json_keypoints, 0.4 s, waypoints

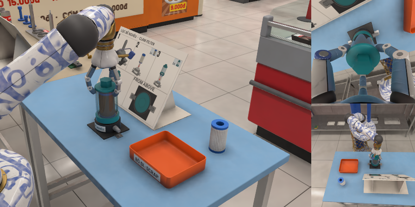R 575 -35 960, 0 0 -100, -96 -28 0, 70, tips 0 -42 146, 37 21 146, -39 22 147. Base. Camera -310 -701 1498, 78 41 -48, 48 -88 2
{"arm": {"points": [575.5, -34.1, 1079.9, 618.4, -21.7, 959.7, 531.8, -47.3, 960.1], "thumb": [0.0, -42.3, 145.9], "index": [36.7, 20.9, 146.4], "middle": [-39.3, 21.8, 146.6]}, "base": [0.0, 0.0, 0.000]}

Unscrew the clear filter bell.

{"arm": {"points": [575.5, -34.1, 1081.6, 621.6, -20.8, 961.4, 528.8, -48.1, 961.8], "thumb": [0.0, -46.3, 146.1], "index": [39.7, 23.0, 146.7], "middle": [-42.2, 23.9, 146.8]}, "base": [0.1, 0.1, 0.000]}
